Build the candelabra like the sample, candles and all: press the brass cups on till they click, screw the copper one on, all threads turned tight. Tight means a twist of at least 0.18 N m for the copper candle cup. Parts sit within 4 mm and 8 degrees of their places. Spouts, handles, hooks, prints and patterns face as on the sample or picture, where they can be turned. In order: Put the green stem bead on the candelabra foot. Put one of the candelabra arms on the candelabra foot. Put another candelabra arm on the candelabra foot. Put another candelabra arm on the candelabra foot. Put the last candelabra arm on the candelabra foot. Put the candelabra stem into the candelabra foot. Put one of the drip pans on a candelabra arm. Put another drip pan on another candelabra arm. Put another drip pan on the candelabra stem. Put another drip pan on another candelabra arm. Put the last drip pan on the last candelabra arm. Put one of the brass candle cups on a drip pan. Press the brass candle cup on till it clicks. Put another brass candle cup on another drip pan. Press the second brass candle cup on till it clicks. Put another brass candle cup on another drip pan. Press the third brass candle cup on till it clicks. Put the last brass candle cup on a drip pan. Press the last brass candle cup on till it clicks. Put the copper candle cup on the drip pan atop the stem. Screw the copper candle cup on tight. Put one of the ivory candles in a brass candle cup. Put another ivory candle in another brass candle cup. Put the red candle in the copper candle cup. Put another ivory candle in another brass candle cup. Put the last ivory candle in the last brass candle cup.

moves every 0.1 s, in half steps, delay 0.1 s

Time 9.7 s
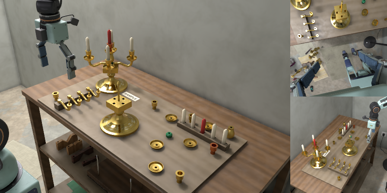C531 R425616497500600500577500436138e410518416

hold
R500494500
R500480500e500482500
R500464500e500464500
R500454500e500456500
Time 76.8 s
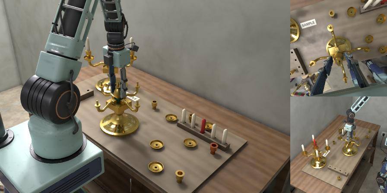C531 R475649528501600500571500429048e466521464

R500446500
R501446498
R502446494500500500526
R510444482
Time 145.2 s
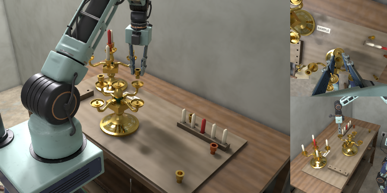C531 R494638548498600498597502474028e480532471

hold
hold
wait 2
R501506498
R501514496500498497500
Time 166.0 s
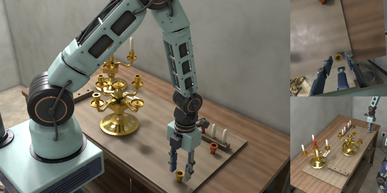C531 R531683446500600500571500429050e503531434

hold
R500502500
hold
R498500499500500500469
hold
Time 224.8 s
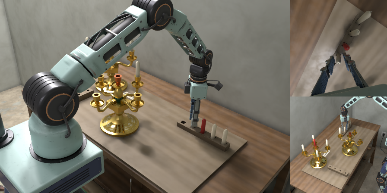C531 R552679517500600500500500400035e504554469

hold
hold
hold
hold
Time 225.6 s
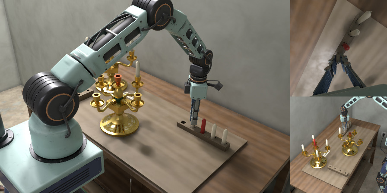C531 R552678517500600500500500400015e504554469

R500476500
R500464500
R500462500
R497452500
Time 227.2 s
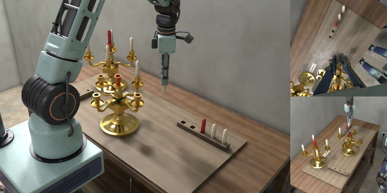C531 R517629514501600501500501400015e473517452

R397472489500500500500
R397472489
R397470489
R398470487
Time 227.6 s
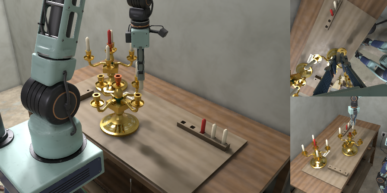C531 R494623511502600502500502400015e460510444

R398472490
R397472489
R397472489500500500500
R403484488
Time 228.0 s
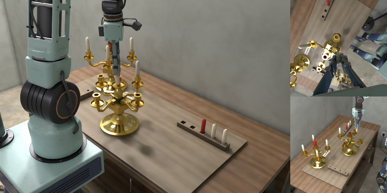C531 R472617509502600502500502400015e449506435

R415504489
R437528494
R463550497
R484550500
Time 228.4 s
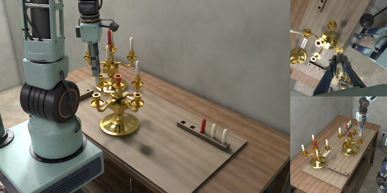C531 R456619508503600501500501400015e444505431

R496534499
R498514499
hold
hold
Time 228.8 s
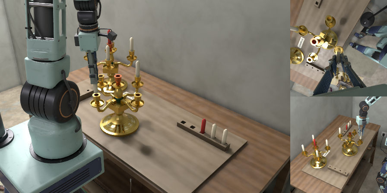C531 R454626508502600502500502400015e446506435

R502500501
hold
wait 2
R501506498
R501512498
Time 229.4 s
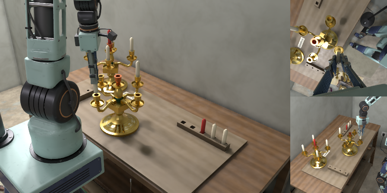C531 R454626508502600502500502400015e446506435

R501516498
R502516501
R502516501
R502516501501498498500
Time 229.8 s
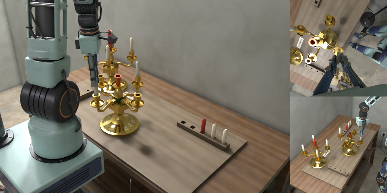C531 R455629508502600501500501400015e447506437

R502514501
hold
hold
hold
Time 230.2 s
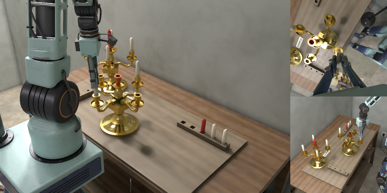C531 R455630507502600502501502400015e447507438

R502514501
R502522501
R502524501
R502524501
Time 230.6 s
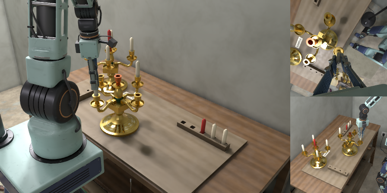C531 R455633507502600502501502400015e447507439

hold
hold
R503506503
R503500503500500500513
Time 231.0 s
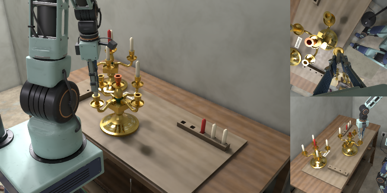C531 R454634507502600502501502400015e448507440

hold
hold
hold
R500494500
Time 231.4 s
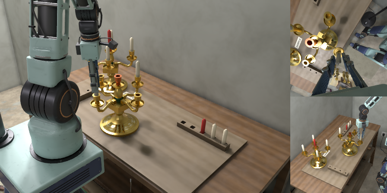C531 R455634508502600502501502400028e448507440

R500482500
R498466499
R498454499
R500450497500500500507
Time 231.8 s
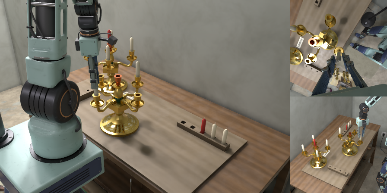C531 R455629508502600502501502400028e447506437

R507456501
R517466501
R544490501
R571510502
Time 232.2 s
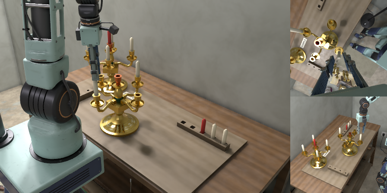C531 R457620507502600502501502400035e445505431

R592522502499500502500
R602526503
R604526504
R602526503
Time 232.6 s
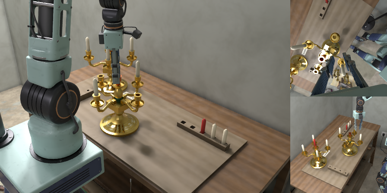C531 R477625508501600502501502400035e450507436

R604528504
R605528502e557522532
R605528502500500500500
R602526503
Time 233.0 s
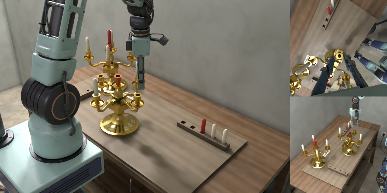C531 R500631508501600502501502400035e461510444

R602526503
R604526504498502499500
R602526503
R604528504
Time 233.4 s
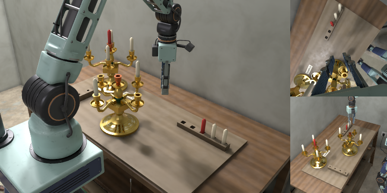C531 R522636508500600501500501400035e474517450

R604528504
R602528503
R601534501
R595542502500500500500
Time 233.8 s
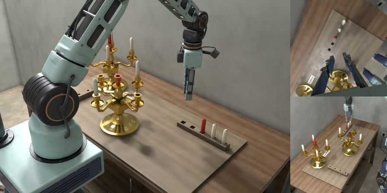C531 R545642508500600500500500400035e488527455

R578562503
R560580503
R533578501
R513566500
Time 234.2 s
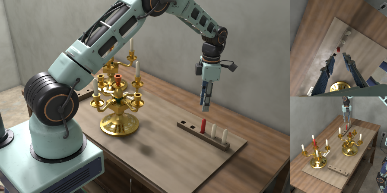C531 R561656508499600500500500400035e501541460

R502544501
R499524502
R500510500
hold
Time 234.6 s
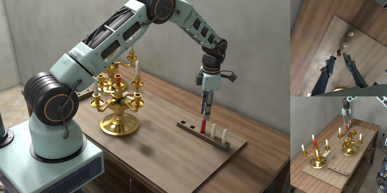C531 R561665508500600500500500400035e504547462

R500500500
hold
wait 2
R500518500
R498536499
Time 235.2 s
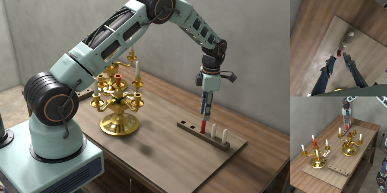C531 R561665508500600500500500400035e504547462

R500552497
R501554498
R500542500
R499528502500500500500
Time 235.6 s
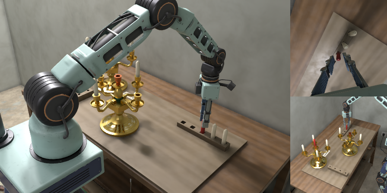C531 R561675508500600500500500400035e507553464

hold
R500504500
R500500500500500500472
hold
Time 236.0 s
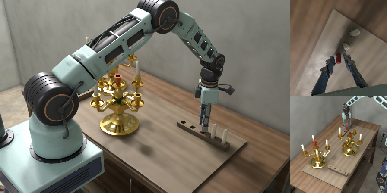C531 R561678508500600500500500400035e507555465

hold
hold
hold
hold
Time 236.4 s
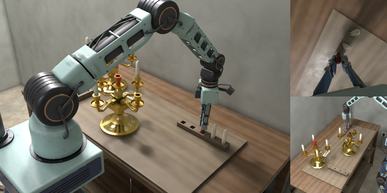C531 R561678508500600500500500400016e507555465

R500498500
R500484500
R500468500
R500460500
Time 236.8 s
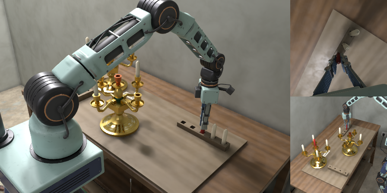C531 R561677508500600500500500400015e507554465

R500458500
R497444500e490470484
R492422501
R482406503
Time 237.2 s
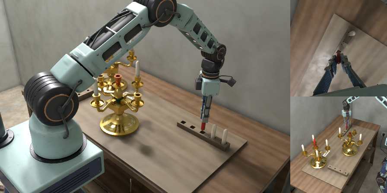C531 R561667508500600500500500400015e505548462

R469402508
R455404509
R443410512
R430420514
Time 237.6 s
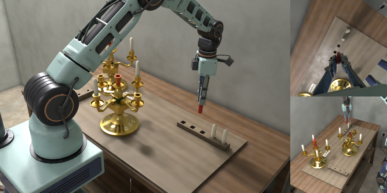C531 R555647510500600501500501400015e496536458

R421432517
R412444517
R405452519
R401460521
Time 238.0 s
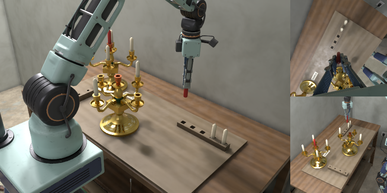C531 R538632513500600500500500400015e484524455

R398468521
R398470521
R399468520
R398468521
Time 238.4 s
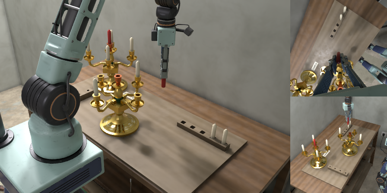C531 R516624518500600500500500400015e471517453

R398468521
R398468521
R401468521
R405470519
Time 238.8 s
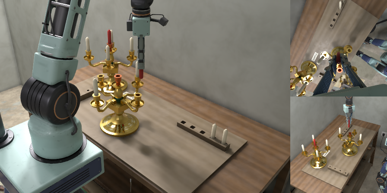C531 R495617523500600500500500400015e461512450

R414476519
R437494512
R462512507
R483520504
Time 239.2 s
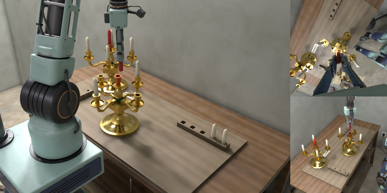C531 R476612527500600500500500400015e455511448

R496518502
hold
hold
R500500500
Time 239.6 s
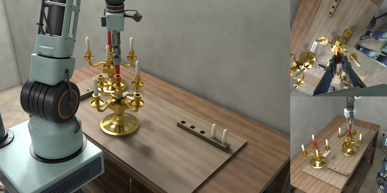C531 R474616528500600500500500400015e455511450

hold
hold
R501506498
R501512498502500501500
R501516498
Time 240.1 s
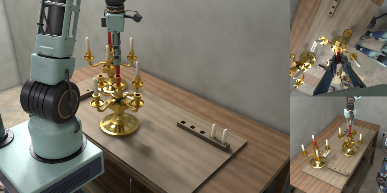C531 R475617528499600500500500400015e455511450

R500516500
R498514499
R500516500
R500514500
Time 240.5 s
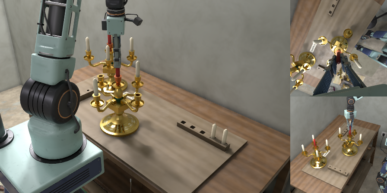C531 R475619527499600501500501400015e456512450

hold
hold
hold
R500514500
R500522500
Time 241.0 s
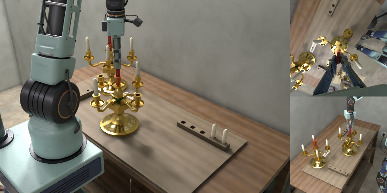C531 R475620527499600501500501400015e456512451

R500528500
R500526500500498500500
R500520500
R500510500
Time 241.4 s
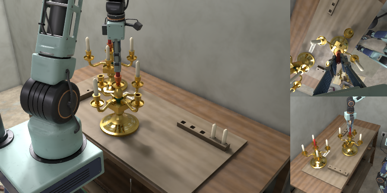C531 R475623527499600501501501400015e456512452

R500506500
R500500500500500500513
hold
hold
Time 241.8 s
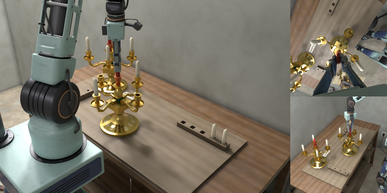C531 R475623527499600501501501400017e456512452

R500498500
R500496500
R499482502
R499464502
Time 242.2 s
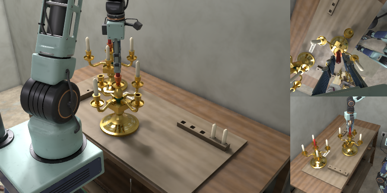C531 R475623527499600501501501400028e456512451

R500450500
R501446498
R507450498
R517458496498500499507
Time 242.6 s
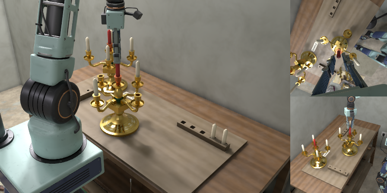C531 R475612527499600501501501400028e455510448

R539482488
R562510479
R583532473
R594544469
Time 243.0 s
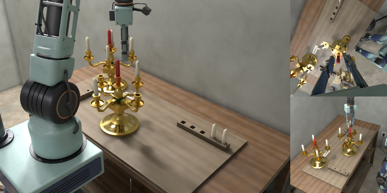C531 R485610524500600501501501400035e455510446

R595550468
R595550468500500500500e546514510
R595550468
R598550468
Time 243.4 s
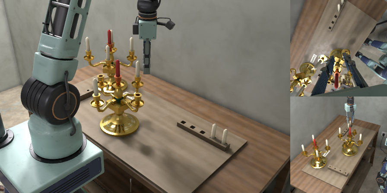C531 R505620517499600501501501400035e464512448

R594548469
R594548469
R597548469
R595548468
